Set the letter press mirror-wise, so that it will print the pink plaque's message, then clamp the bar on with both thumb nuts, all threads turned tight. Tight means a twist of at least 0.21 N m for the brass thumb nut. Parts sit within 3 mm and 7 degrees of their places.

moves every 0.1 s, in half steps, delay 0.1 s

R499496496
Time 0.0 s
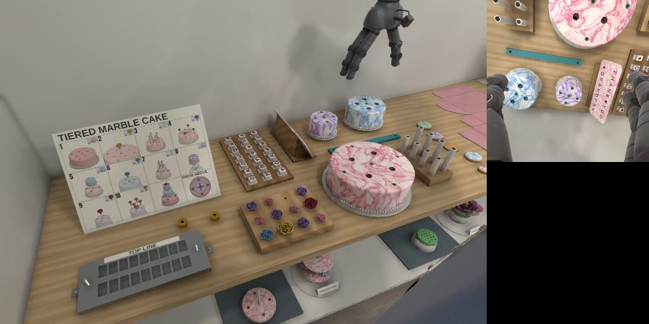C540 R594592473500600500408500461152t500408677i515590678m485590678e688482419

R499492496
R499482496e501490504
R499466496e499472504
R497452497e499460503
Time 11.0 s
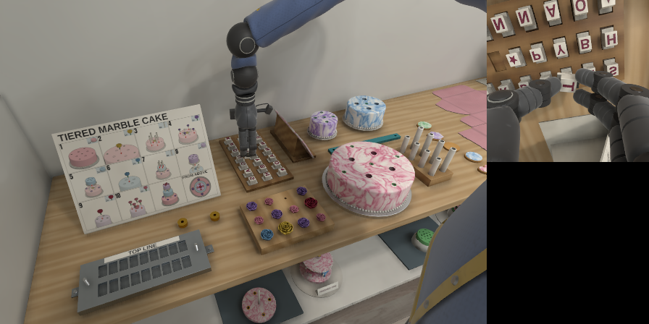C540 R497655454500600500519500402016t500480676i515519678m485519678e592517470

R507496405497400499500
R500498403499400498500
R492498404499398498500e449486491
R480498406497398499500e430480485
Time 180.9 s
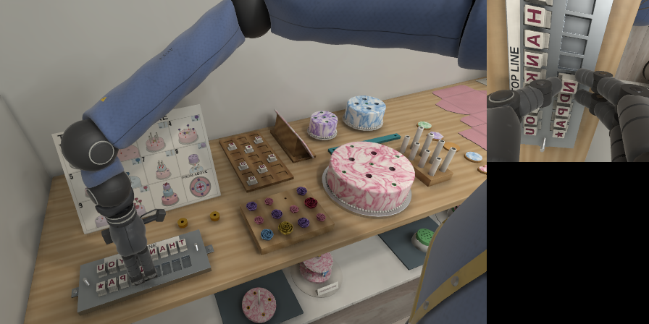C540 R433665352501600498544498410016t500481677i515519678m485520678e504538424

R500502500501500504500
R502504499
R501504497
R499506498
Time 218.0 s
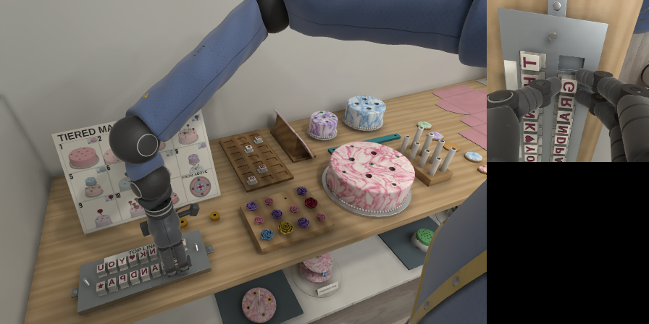C540 R450669359501600497540496409016t500480676i515519678m485520678e515540436

Rt500499500i500502500m500502500
Rt500497500i500503500m500503500
R501498497t500496500i500503500m500503500
Ri500503500
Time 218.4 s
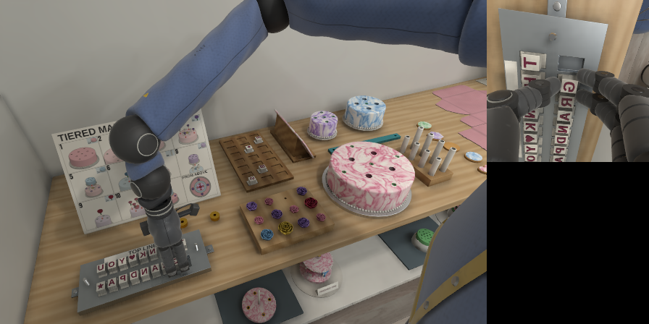C540 R451669359501600497540496408020t500479676i515521678m485522678e515539436

Rt500498500m500501500
hold
Rt500499500
Rt500499500
R501490497
R503474501
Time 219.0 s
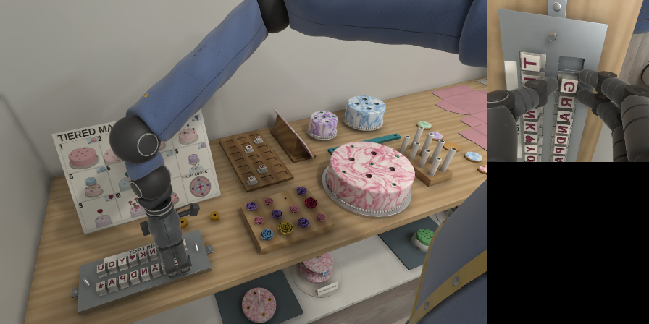C540 R451669359501600497540496408026t500475676i515524678m485524678e515539436

R509458514500494500500
R522450535500484500500
R536456560503462501500e544450538
R547472581503436501500e557450547
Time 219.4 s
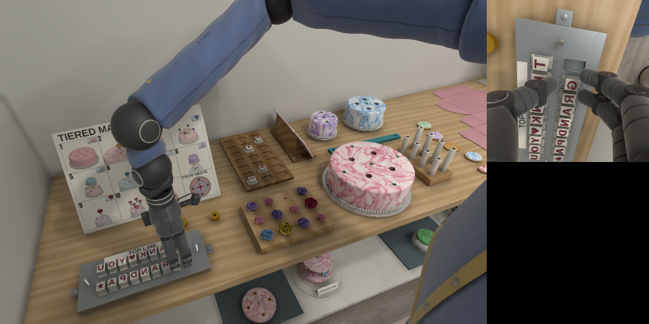C540 R453661363501600497545497411027t500475676i515524678m485524678e519534439

R552486595502420499500e567454550
R554496596502418499500e573464550
R554496596503418501500e576466547
R554498594503418501500e577468544
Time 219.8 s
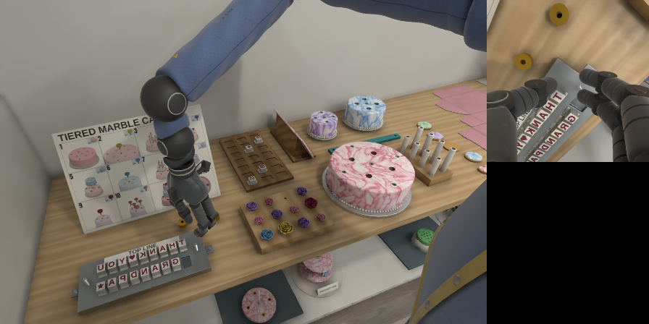C540 R463658382501600499584498445027t500475676i515524678m485524678e533524449

R552496590500420500500
R551494591500420500500
R552498590501420502500
R553498592501424502500e584476534
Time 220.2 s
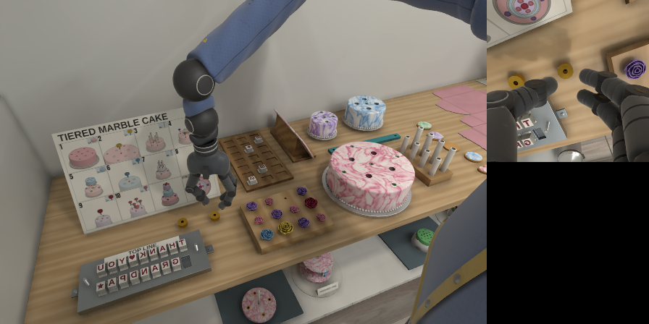C540 R474658402501600500600499502027t500475676i515524678m485524678e550517458

R557498599501448502500e590480532
R561496609503474501500e596488530
R562496612e602496528
R561496617e603514525
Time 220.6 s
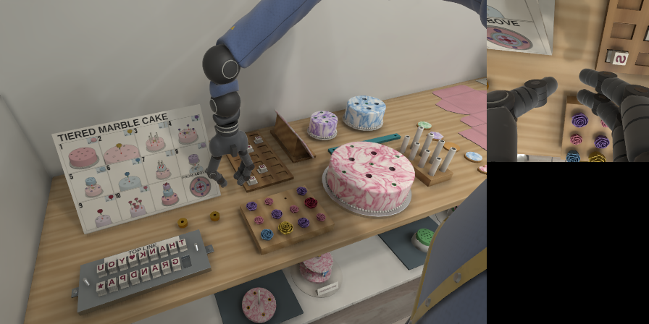C540 R486658424499600500592501540027t500475676i515524678m485524678e569513465

R549498619e609552525
R538498624e592554518
R525500629
R507496626
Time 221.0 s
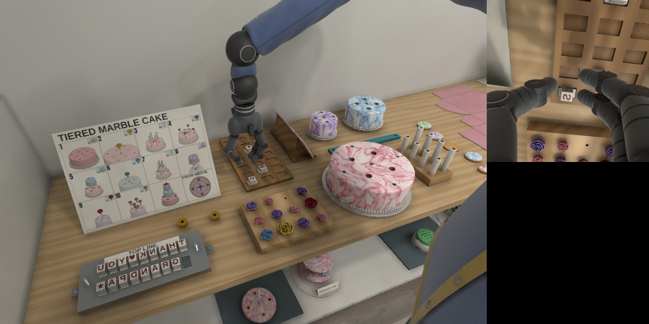C540 R497658450500600500591500540027t500475676i515524678m485524678e591520470

R501502613502500499500
R500508597
R501520567
R500528540
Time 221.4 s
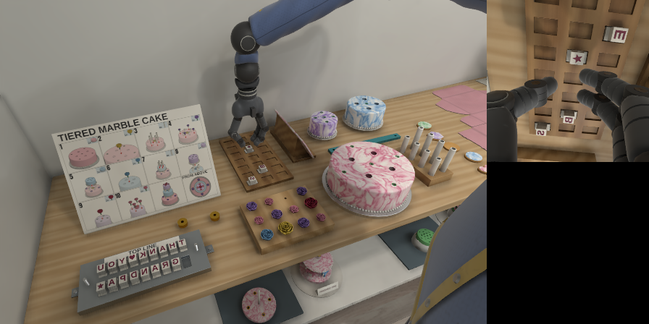C540 R499659475500600499591500540027t500475676i515524678m485524678e595521470

R501520515
hold
hold
R501496496
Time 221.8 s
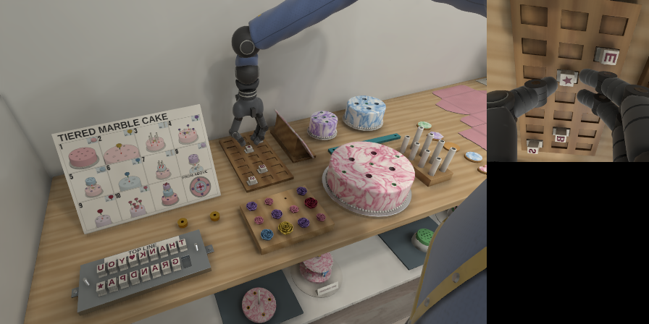C540 R499664481500600500592500540027t500475676i515524678m485524678e594523470

hold
hold
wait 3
R499496496
hold
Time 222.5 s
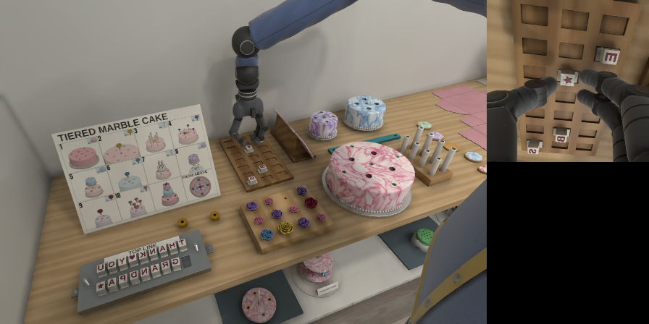C540 R499664481500600500592500540027t500475676i515524678m485524678e594523470

hold
R501496497
hold
R501504497
R501514497
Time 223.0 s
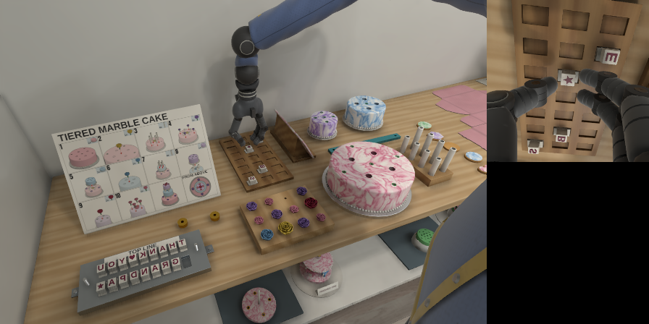C540 R499664481500600500592500540027t500475676i515524678m485524678e594523470

R501520497e485508499
R499518498500498500500e485508499
R499512496
R501510496500500500500
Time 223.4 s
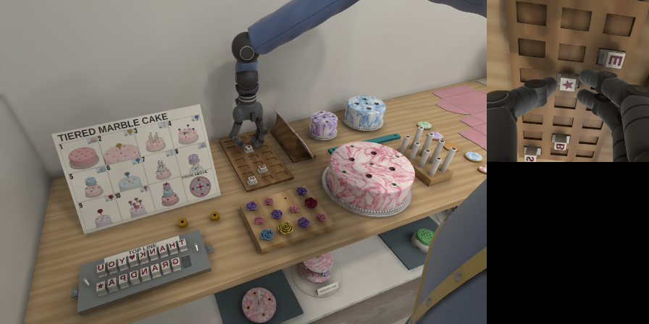C540 R499668481500600500591500541027t500475676i515524678m485524678e592524470

hold
hold
hold
Rt500505500i500495500m500495500
hold
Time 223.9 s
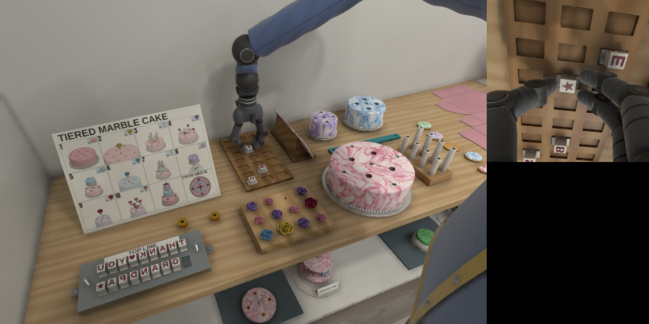C540 R499669481500600500591500541026t500475676i515524678m485524678e592525470

Rt500505500i500495500m500495500
R501498497t500505500i500495500m500495500
Rt500499500i500495500m500501500
Rt500502499i500499499m500498499
Rt500505498i500498499m500496499
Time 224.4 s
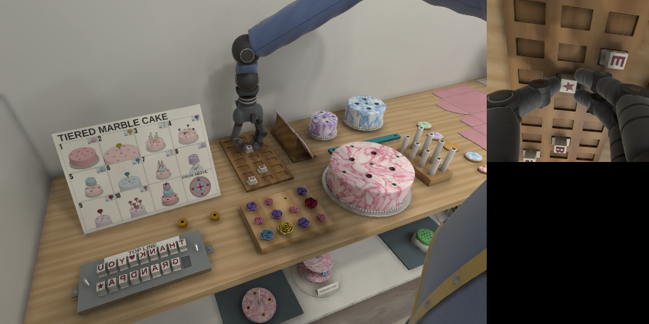C540 R499669481500600500591500541018t500479677i515518679m485520678e592525470

hold
Rm500497499
hold
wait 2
R501490496
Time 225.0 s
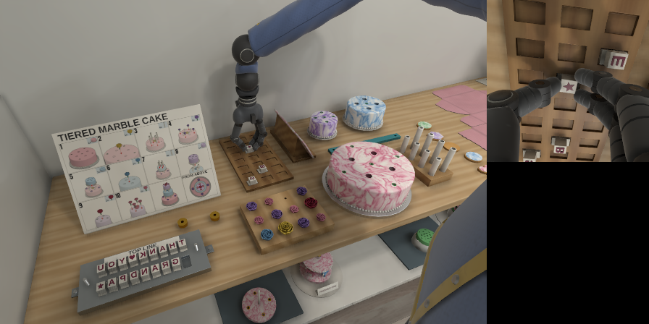C540 R499669481500600500591500541016t500480676i515518678m485519678e592526470

R501474496
R501456489500502500500
R500440475500506500500
R502440449500514500500
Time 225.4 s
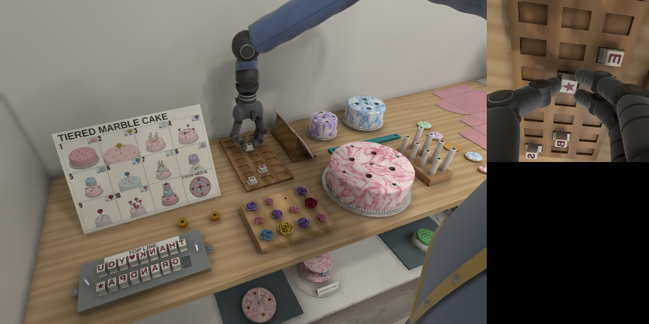C540 R499665480500600500592500540016t500480676i515518678m485519678e593523470

R503450417499528498500
R505470391499538498500i500497499m500496499e500496500
R498486379499542498500t500505498i500496498m500495498e487504500
R490496373499544498500e472512499
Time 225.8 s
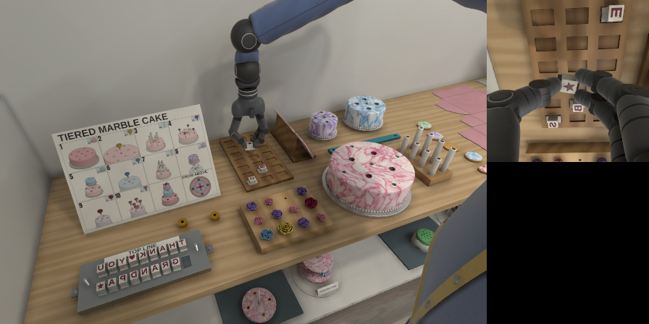C540 R499655465500600500597500523016t500480676i515518678m485519678e596520470

R479500372499544498500e454520496
R469498378499544498500i500497499e441516494
R455496380497546499500
R447498383497546499500e415514485
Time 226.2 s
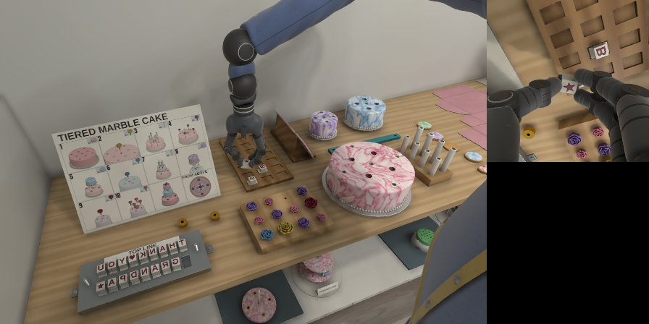C540 R495655439500600501600500491015t500481676i515517677m485519678e587522469

R445498383497544499500
R444498386499544498500
R445498383500544500500e405522472
R444496386498544501500e410518468
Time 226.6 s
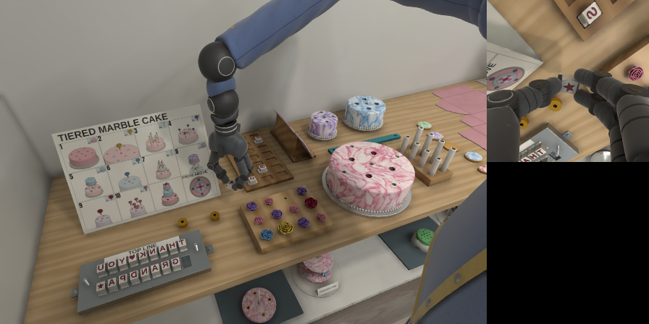C540 R483655414501600500591499459015t500481676i515517677m485519678e567526465

R445498383498546501500
R445498388498546501500
R444498386500544500500e402524450
R445498388499542498500e402518445
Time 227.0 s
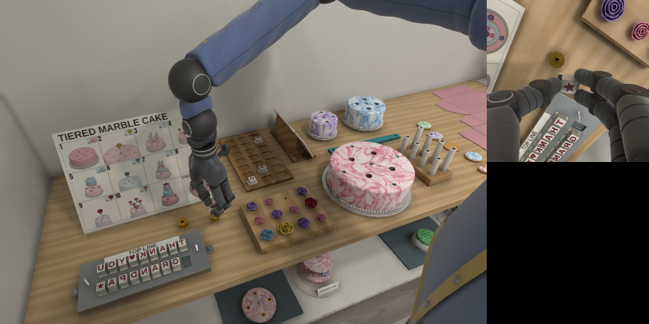C540 R471655390501600499572499431015t500481676i515517677m485519678e546530457

R445502390498542501500e403492441
R454514404498536501500e417494445
R466528427500524500500e436518453
R479540448500512500500e460534469
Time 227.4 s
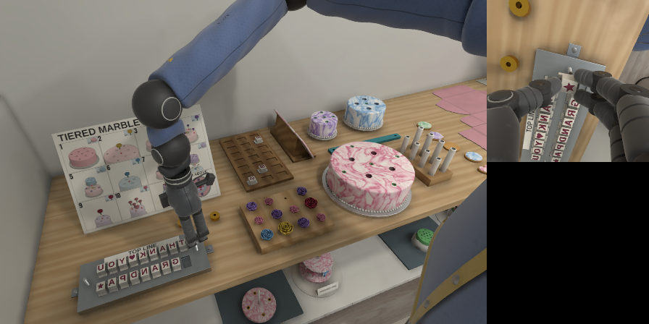C540 R460657368501600498549498413015t500481676i515517677m485519678e525530444

R488538475
R497528490
Ri500499500
Rt500503499m500496499
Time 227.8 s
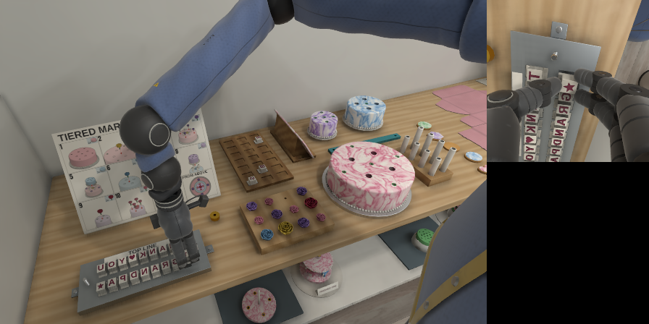C540 R457665361501600498544498410015t500481676i515517677m485519678e519536439

R499496496
hold
R499498498500502500500
hold
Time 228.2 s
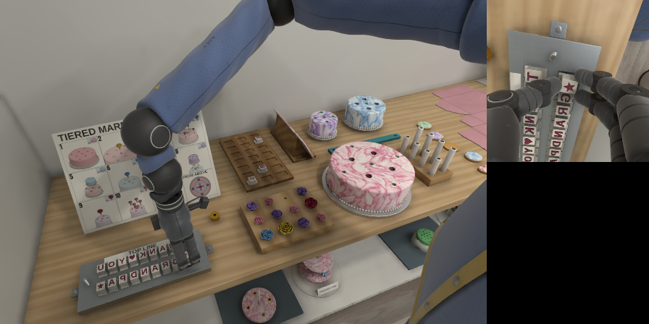C540 R457665361501600498545498411016t500480676i515518678m485519678e519537439

hold
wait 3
R501498497
R503498497
hold
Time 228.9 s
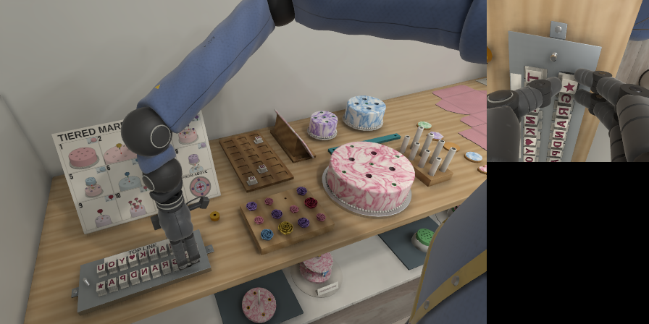C540 R457665361501600498544498410016t500480676i515518678m485519678e519537439

hold
hold
R499500498501494502500
R499504498499490504500
R501506497
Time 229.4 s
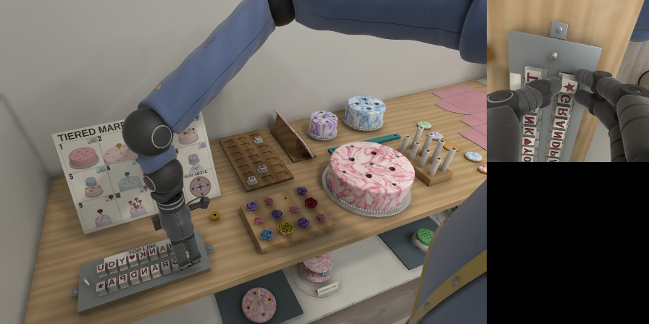C540 R457666361500600498546498411016t500480676i515518678m485519678e519537439

R501508497
R501508497
R501508497
R501504497
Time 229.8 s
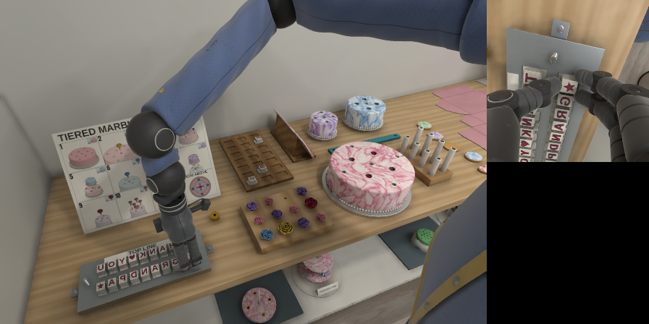C540 R457668361499600498548498412016t500480676i515518678m485519678e520538440

hold
hold
R501498497i500499500m500497499
Rt500501500m500499500
Rt500499500i500501500m500501500
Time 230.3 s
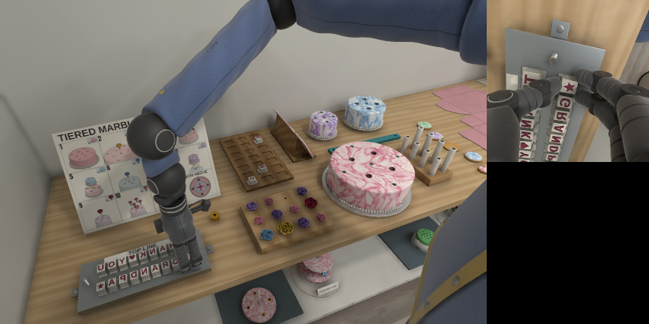C540 R457668361499600498548498412016t500480676i515518678m485519678e520539440

Rt500498500i500502500m500502500
Rt500497500i500504500m500503500
Rt500496500i500504500m500504500
Ri500504500m500503500
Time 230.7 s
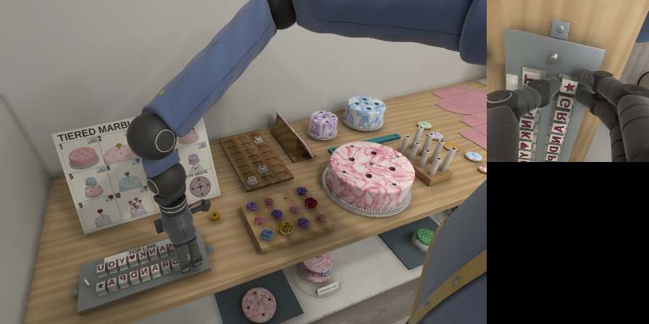C540 R457669361499600498548498412020t500478676i515520678m485522678e520539440

Rt500497500i500503500
hold
hold
R501496497
R501480497
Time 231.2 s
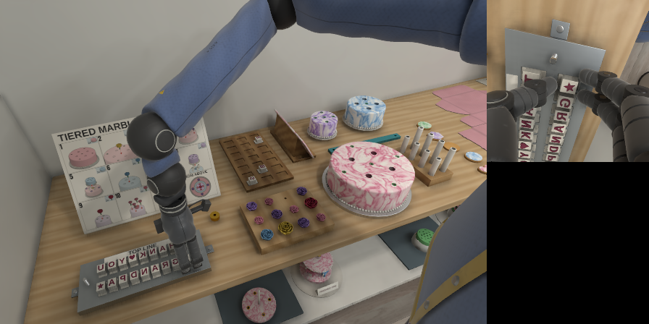C540 R457669361499600498548498412028t500474676i515524678m485524678e520539440

R499462498
R499438498
R504420501e513448513
R523404513500502500500e530438526
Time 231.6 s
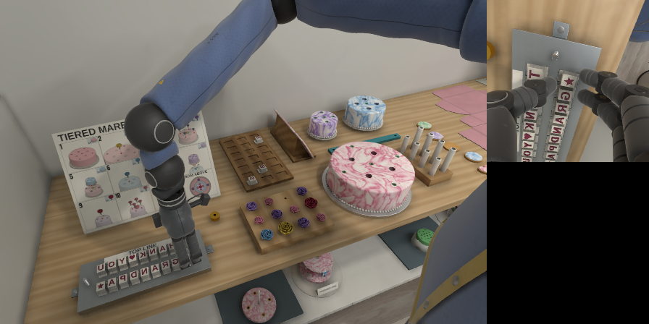C540 R457662361499600498548498412028t500474676i515524678m485524678e521535441

R548404531
R576436553499504498500
R596468570e602476561
R605490577499504498500
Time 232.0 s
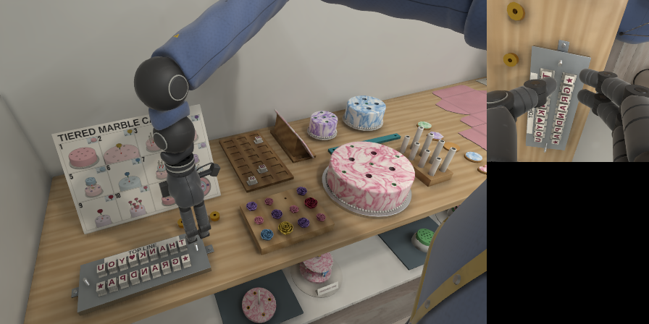C540 R466644368499600498546499411028t500474676i515524678m485525678e532523449

R607496577
R609498578501504497500
R607498577e634498549
R604498575501502497500e641492545
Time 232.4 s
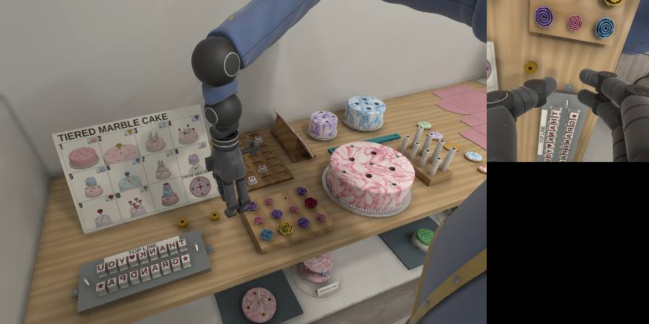C540 R489643385499600497544498410028t500474676i515524678m485525678e558521462

R607498577499504498500e648500534
R607498577e654504528
R608498579501504497500e660508521
R605496577501504497500e659504511
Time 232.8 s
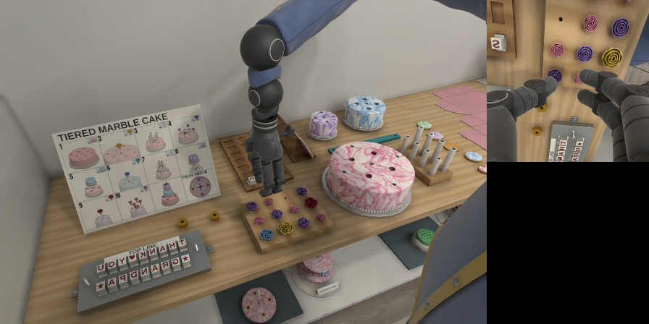C540 R511643403499600497542498409028t500474676i515524678m485525678e590521470

R604500575e663508502
R603496576502504499500e661508490
R607498577e666514480
R607496577501504497500e663514472
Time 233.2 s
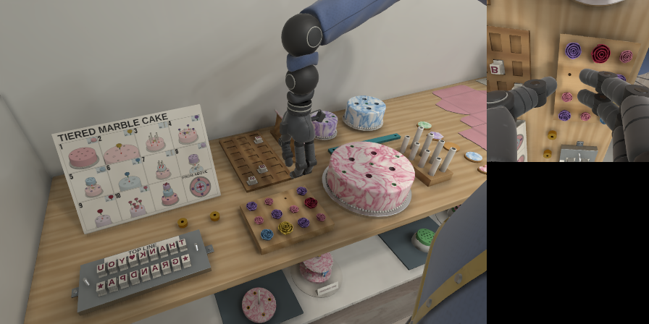C540 R534643420499600497540498408028t500474676i515524678m485525678e624522470

R605496577e652516463
R603498578501504497500
R604500575
R606498579502504499500
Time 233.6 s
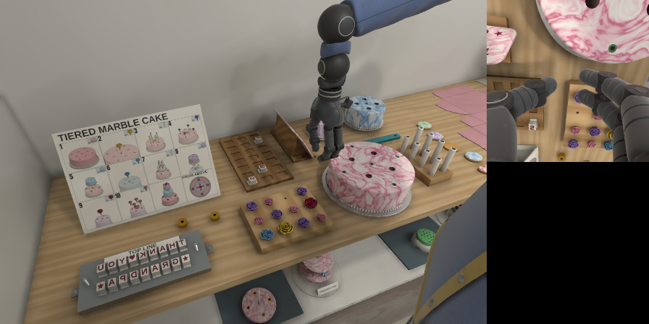C540 R557643437500600497537497407028t500474676i515524678m485525678e657525462

R606496579
R605496577502504499500
R605498577e597524435
R605498577501504497500e585526439
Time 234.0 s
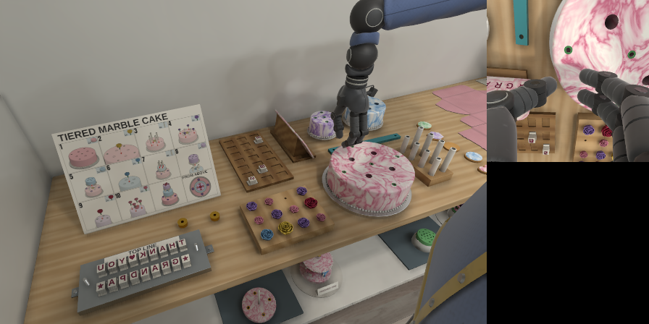C540 R580643454500600497535497406028t500474676i515524678m485525678e684530449

R604498580e574524442
R606498579503504497500e566518445
R603498578e555516450
R604496580e548510455
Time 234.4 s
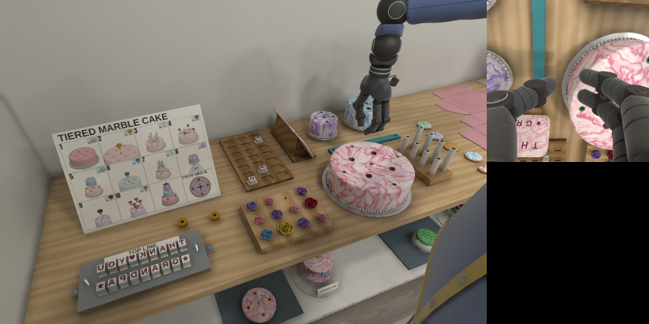C540 R603643471500600497533497406028t500474676i515524678m485525678e701535436

R601500577502504499500e535506465
R587516566e524508476
R570532553
R542540533e499488503
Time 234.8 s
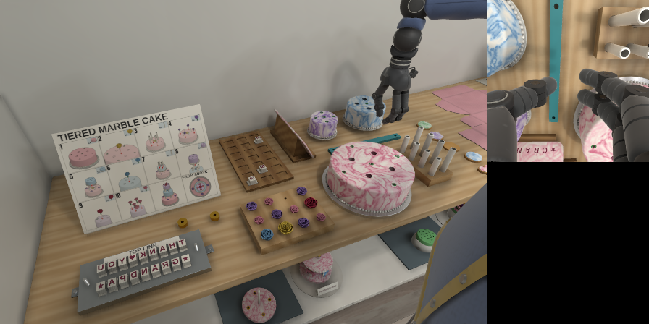C540 R624644487500600496531497405028t500474676i515524678m485525678e709538428

R517540513503500497500e491478511
R503524503e488482514
hold
hold
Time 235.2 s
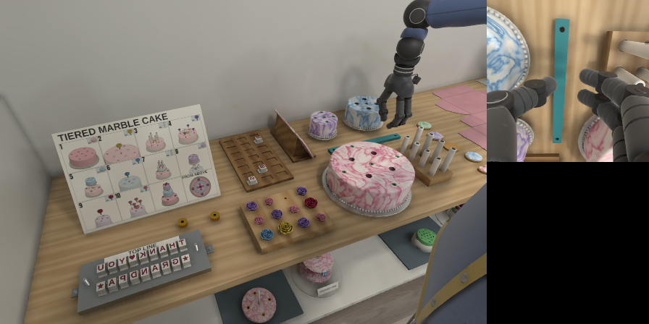C540 R630653492501600497531497405028t500474676i515524678m485524678e709535428

hold
hold
hold
hold
